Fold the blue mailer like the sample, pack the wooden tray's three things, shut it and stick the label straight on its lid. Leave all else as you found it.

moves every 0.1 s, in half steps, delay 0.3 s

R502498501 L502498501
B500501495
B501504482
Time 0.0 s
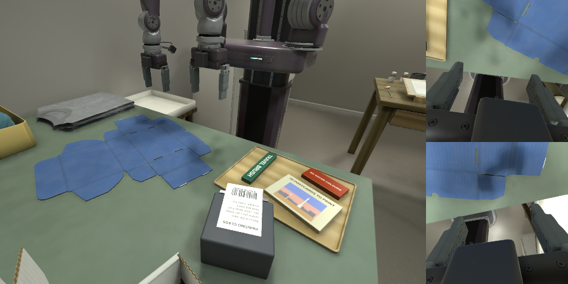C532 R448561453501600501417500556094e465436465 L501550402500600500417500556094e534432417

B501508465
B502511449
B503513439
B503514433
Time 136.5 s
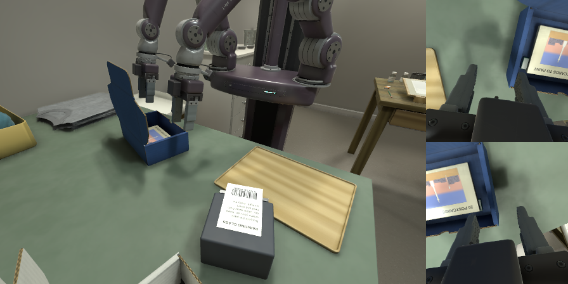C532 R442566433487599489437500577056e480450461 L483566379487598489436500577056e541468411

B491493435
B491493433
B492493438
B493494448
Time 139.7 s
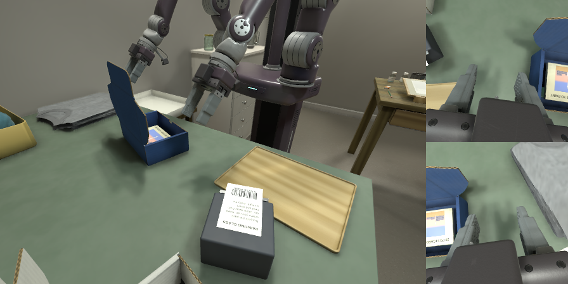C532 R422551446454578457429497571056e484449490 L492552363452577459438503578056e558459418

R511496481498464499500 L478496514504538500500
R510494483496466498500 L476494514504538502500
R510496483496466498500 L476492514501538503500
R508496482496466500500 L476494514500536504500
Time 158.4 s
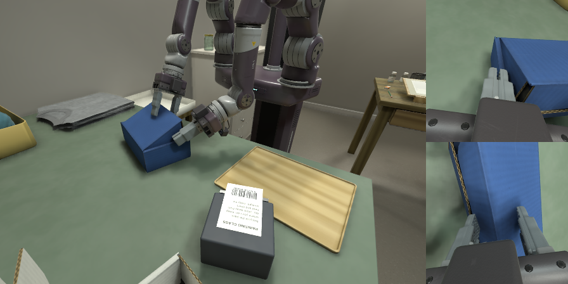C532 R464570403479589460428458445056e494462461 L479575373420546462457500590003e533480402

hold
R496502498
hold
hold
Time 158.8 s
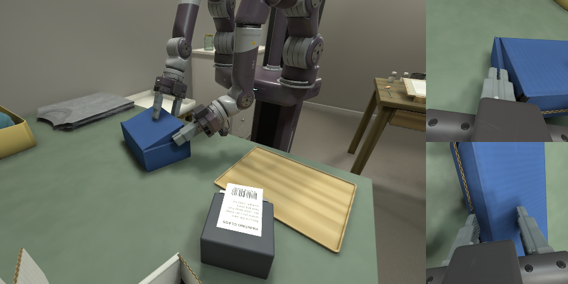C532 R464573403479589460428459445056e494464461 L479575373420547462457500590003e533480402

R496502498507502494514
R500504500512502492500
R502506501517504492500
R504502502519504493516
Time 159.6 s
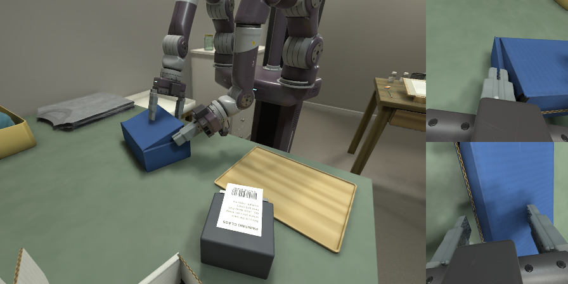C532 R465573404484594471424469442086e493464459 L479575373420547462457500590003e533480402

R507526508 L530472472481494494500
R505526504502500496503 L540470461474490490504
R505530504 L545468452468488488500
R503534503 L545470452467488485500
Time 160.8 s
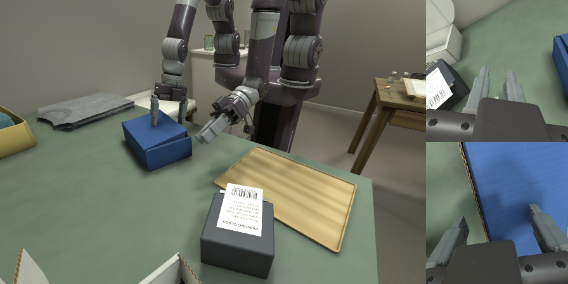C532 R467577405487597481422478441090e493467456 L500564356439541432453550573024e542472402

R430436528497500501500 L537504486475492473500
R422448527497500503500 L536506483475492473500
R430464524497500503500 L537508486477492472500
R448474518497500503500 L537506486477492472503
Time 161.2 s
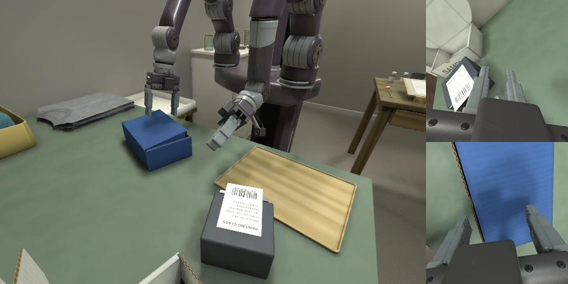C532 R458566409489597480422479441060e490461464 L509566352450536421464574557028e540476401

R473486512 L537504486478492470500
R491494505 L539504487481490469500
L539506487483490470500
L540506485483490470500
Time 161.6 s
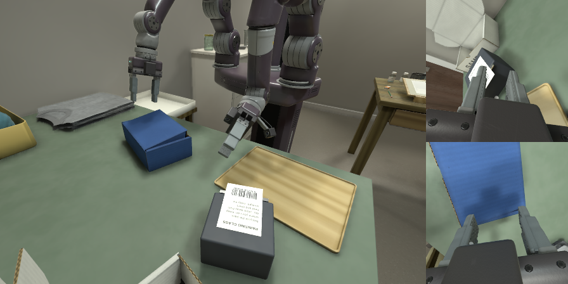C532 R446560413488597477423477441060e486459468 L515567349460531414476587543031e539480400

L532512477484490473500
L524520471488490477500
L512524468493494486500
L504524471496498494500
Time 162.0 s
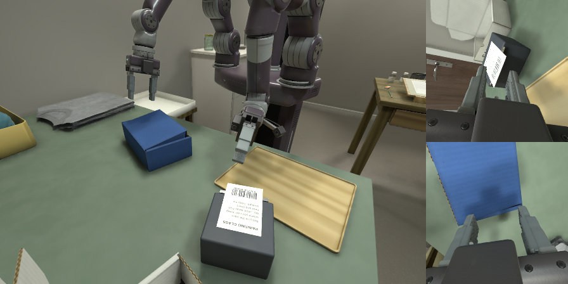C532 R444559413488597477423476441060e486459469 L524568345473526407497596528031e537485397

L499516482
L500506496
hold
hold
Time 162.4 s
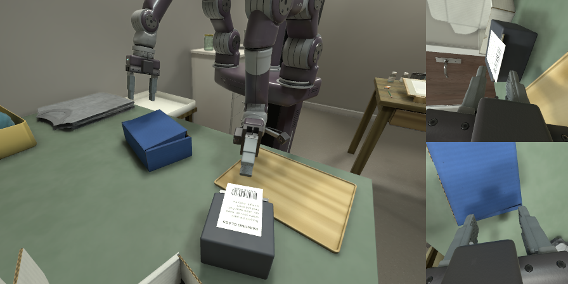C532 R444559413487597477423476441060e486459469 L526574338479524405505597523031e537491393

hold
hold
R500500500
L499498502
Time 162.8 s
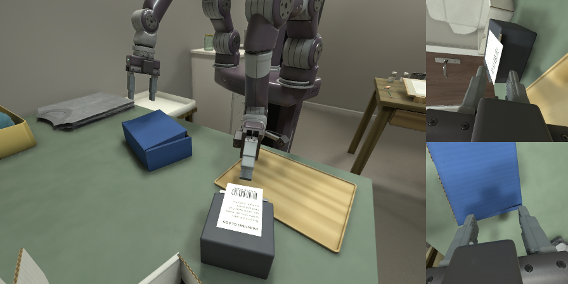C532 R444559413487597477423476441060e486459469 L526574338479524405505597523031e536491392

R501500503
hold
hold
R499502506499500502491 L501496513502500501500
R500504511498500504483 L498494528505502504497
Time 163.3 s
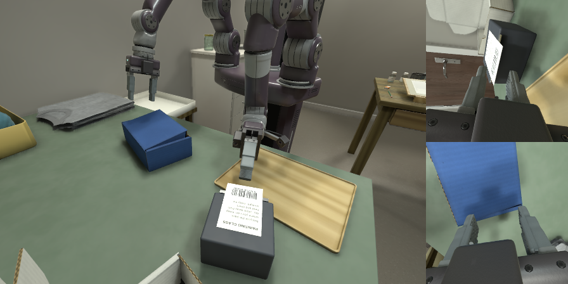C532 R444559413488597477423476441060e486460469 L526574338479524405505597524031e536491393

R498508519498500505500 L491492535510506511500
R497510525497500507492 L480494535517510516497
R497512527497500507500 L469496530521512521500
R495512526497500507491 L463498525525514522497
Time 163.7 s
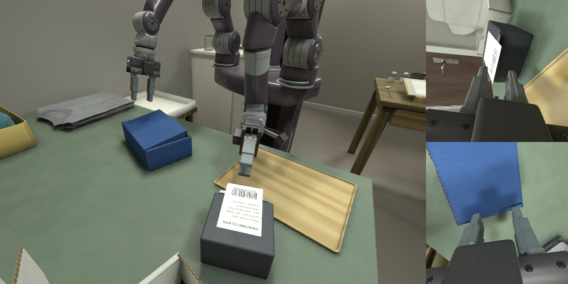C532 R444561415485596476423474442043e486459469 L525573343476527407501596527028e536489395

R495512526497500507500 L463500523528512521500
R496512529497502507492 L465500524530512522497
R496512529497502507500 L463498523530510520500
R497512527497502507492 L463498523531510518500
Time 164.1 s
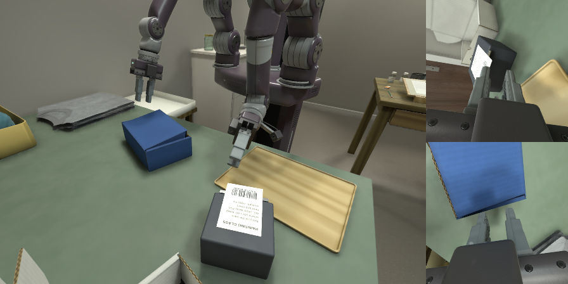C532 R443564421480594474425468442026e486458472 L518573348463538415490589544022e538482398

R497514527497502507500 L464498526531508518500
R496514529497500507496 L466498527534506517495
R496514529497500507500 L464498526535506516500
R495512526497502507500 L465498524535506516497
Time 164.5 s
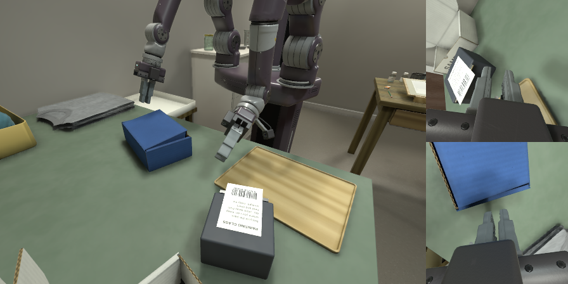C532 R442566426476593472425464444010e486458473 L510573352453548426482577561019e540477399

R495516520498502505500 L465500524535504514500
R499522513498502504500 L465498524536502512500
R502526505 L467498525537500510500
R504528502e493524490 L467498525538500508497e503490499
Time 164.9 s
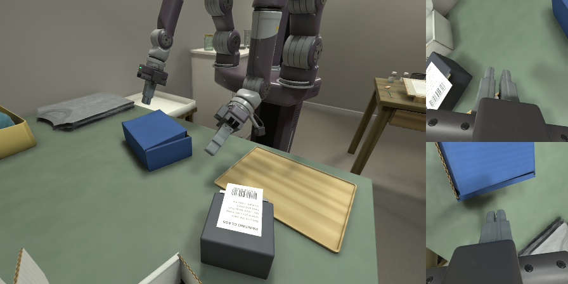C532 R441569431471591470427458446002e485458475 L503574358444559442477556579011e543471400

R503528499e493522490 L467498525538498508500e497484497
R503528497e490520487 L469496525539498506500
R503528497e489520484 L466498527538496504500
R505528498e491522485 L469508525534496502500
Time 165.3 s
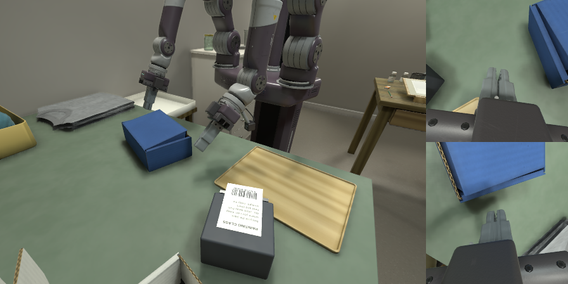C532 R441576432469590470427458446002e483463473 L494574363440570461472528592005e544467401

R503526497 L471530526525496503500
R503526497 L475550526519498502504
R504522500 L483554523511500500504
R503514499 L487544518
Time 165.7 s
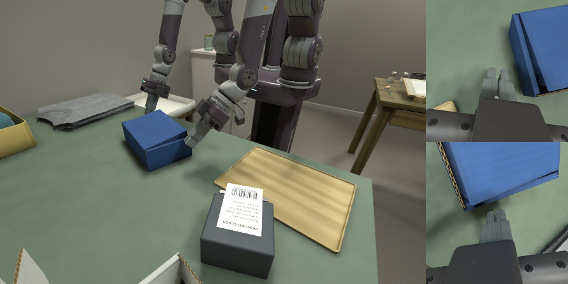C532 R442582431469590470427458446002e481467470 L487576369439576477469504595005e540467399

R508506493 L489524519
R515500487 L489506519
R515496485 L490498517
R512496488 L491498516
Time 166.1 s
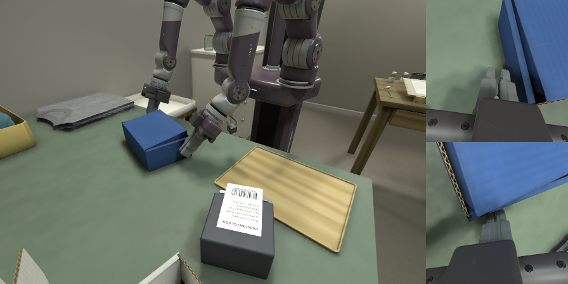C532 R443586430470590470427458446002e480470468 L484586373439577480469500595009e534474397

R509498491 L493498510499500502503
hold
hold
hold
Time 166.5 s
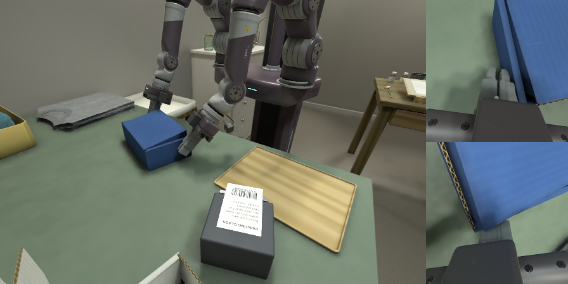C532 R444586428469590471427458446002e481470466 L483586375440577479468500595007e533474399

hold
R506492487497496492500 L492490507503504497500
R503484488499498488500 L489484504504504495503
R499478488502498490500 L489482504505504494503
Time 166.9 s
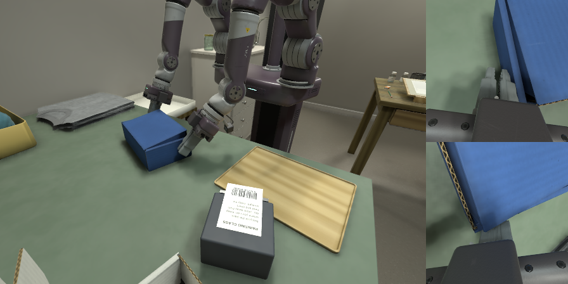C532 R444586428469590471427458446002e481470466 L483586375440577479467500595009e533474399

R499478487505498494500 L489482504504504495497
R500480485505498494500 L492484503504502495500
R506480483506498492500 L491482500507502494500
R504476482508498488500 L486476498509502491500
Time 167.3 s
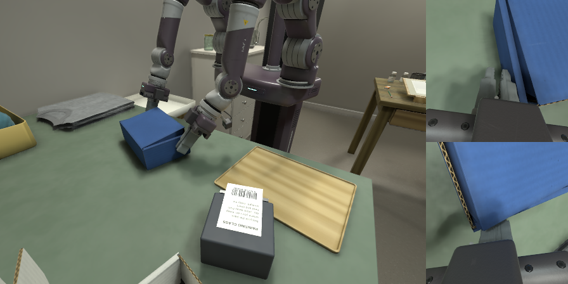C532 R443583428475593473425463445002e481469468 L481583374443580482468498595010e533472400

R497470481511498485500 L483472494509502489500
R491468481513498486500 L480470491509502489500
R487470481513498486500 L480472491509502491500
R488474482513500486500e478496477 L479476493509502491500e496494498
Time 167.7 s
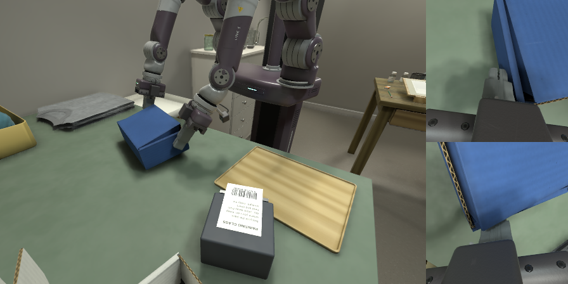C532 R442580426481596479423472442002e481468468 L479579373448585486468496594001e534468401

R489476484510500487500 L479478493510502493500
R491482485509500491500 L481480494507504494500
R494486489505500494500 L488486497504502495500
R499492493 L493490501503502497500
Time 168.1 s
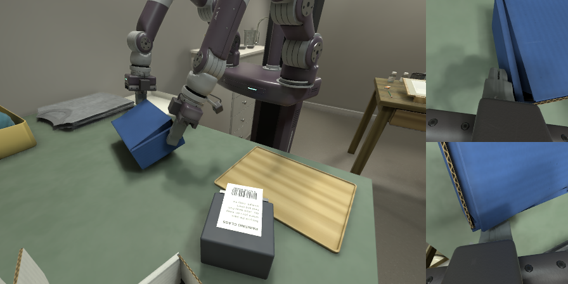C532 R438574422492599491422488439002e477467464 L475574370456590493467492594001e532465400

L496494505
hold
hold
R519494506505500494500 L512492518507502494500
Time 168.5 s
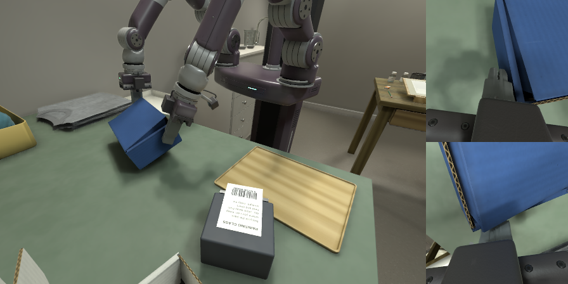C532 R437573421495600494421492439002e476469463 L474573369460591495467491594001e532465399

R534490517511500485500 L524490530512502488500
R541488525513500480500 L534488537516502483500
R544488529516500479500 L538490541518502480500
R543492526516500479500 L537492539518502480500
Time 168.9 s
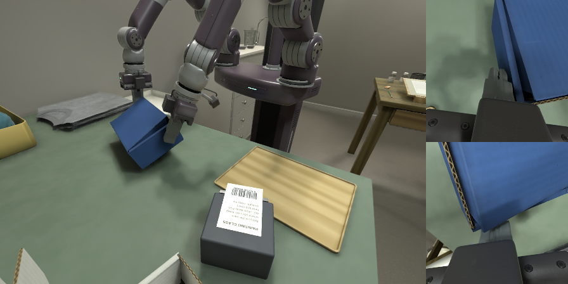C532 R439572423498600497421497438002e476469463 L476573370463593497467489594001e532465399

R540494522513502482500 L533494534516502483500
R527496512508502488500 L518496523511500490500
L507496514
R505498498 L500496509502502501500
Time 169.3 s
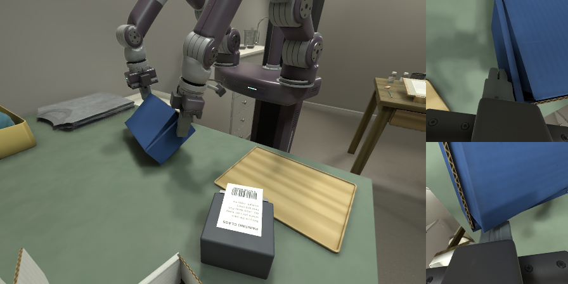C532 R447571429513599508422515439002e476469463 L484571377477597508465484592001e534463401

hold
hold
R502504495494500508500 L493502506496502509500
R500510491486500518500 L489510504490502517500
R500514491481500522500 L491514505486502522500
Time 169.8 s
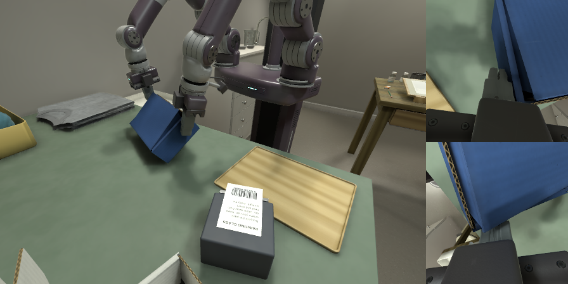C532 R449571430517598510423520440002e476469463 L486571378480597511464482592001e534462401

R498516490478500525500 L492514503485502524500
R499518488478502525500 L492514503483502523500
R499518488477502522500 L494518504484502521500
R499520488475502522500 L494522504484504521500
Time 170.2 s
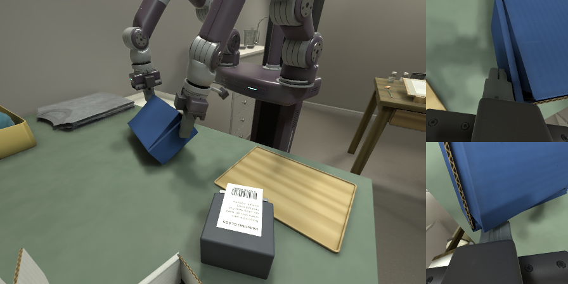C532 R448573430507600503422507438002e478466464 L485574378471596504465485593000e534462401

R498522490475500522500 L493524506485504524500
R500520491478500519500 L495522506487502520500
R500516491483502514500 L495518506489502515500
R499510488484502511500 L495514506491504511500
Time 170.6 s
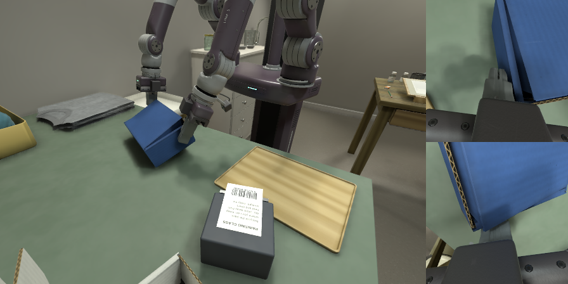C532 R446578429489599487422484440002e480464466 L483578376456589492467492594001e536465402

R500512489486500511500 L493514506492504512500
R502514490484500511500 L494516504492502514500
R507514490485500509500e498510495 L497516503492502512500e513534510
R508512493e497508492 L498512505495502506500e507526508
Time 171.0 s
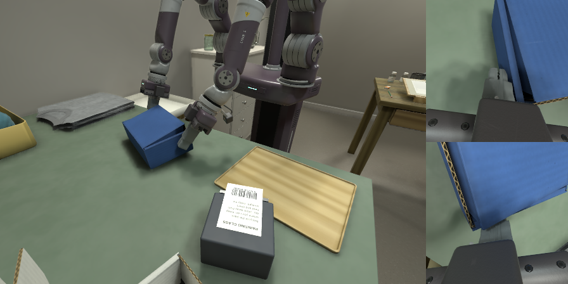C532 R445582428478594475424467444002e480465466 L483582376445582484468497595001e541473406

R506510496 L498508505
R501504498 L498502504
R497500503 L503500497
R489498515499500502500 L513498486
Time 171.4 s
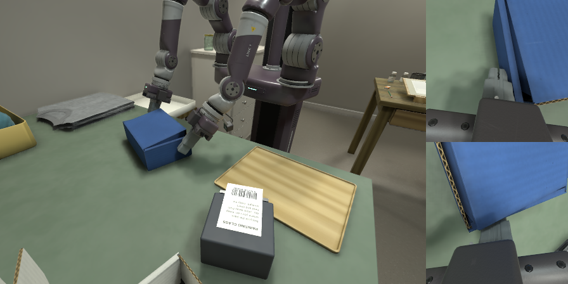C532 R445585428471591469426458447002e479468465 L482585375440577479468500595001e543479408

R486498522501500503500 L520498480
R491498516e568556583
Re572556578
Re573556577
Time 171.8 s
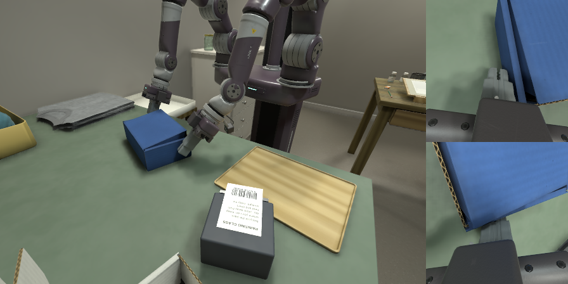C532 R443586429471590468427458447002e477469466 L484586373439577480469500595003e544480405

Re573556577
Re573556577
Re573556577
Re573556577
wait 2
R504480506503504497540 L504480495499502502500
R507458508506506492540 L507460490499504502505
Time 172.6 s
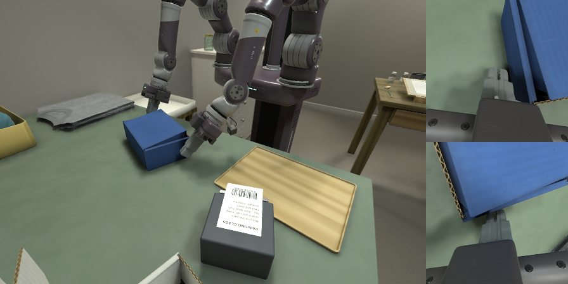C532 R442586430470590469427457447002e477468466 L485586372439577480469500595003e544479405

R513432510508510486540 L511438485497504503500
R516418509512514483540 L513430482492502503505
R529428489511510481533 L512440479486498507500
R544454465509504484506 L512458479477494512504
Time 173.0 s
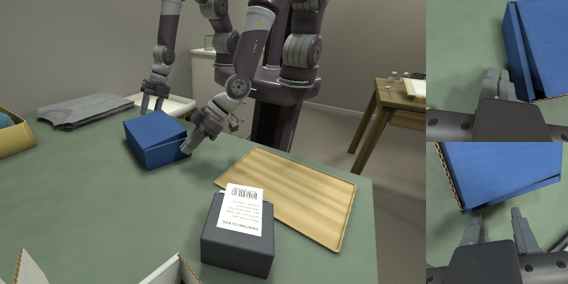C532 R443578432474593473423463448051e481462470 L486579370438576480471501596006e547474405

R557484440508496488500 L512472479473490516500
R565506424507492490500 L513478480471486516504e523516528
R568514417504490491500 L515478481471484516500e508510517
R566514420503490493500 L515480481471484516500e500508509
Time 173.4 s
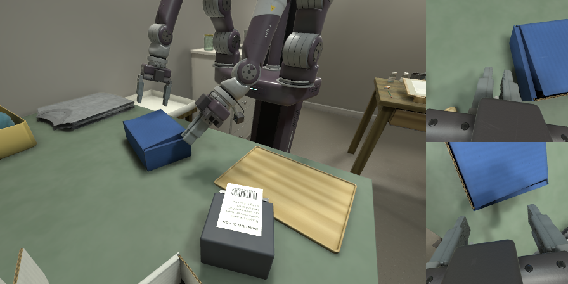C532 R451568425483597481417476449086e488457470 L488569365433567468467512593015e554472411

R552512438502492495500 L519482482470486513500e495512502
R537510457502496496503 L522484481470488508504e492512499
R523516482499498497500 L528490482470490500500e487510494
R513526499e500508491 L532498483470492489500e483506488
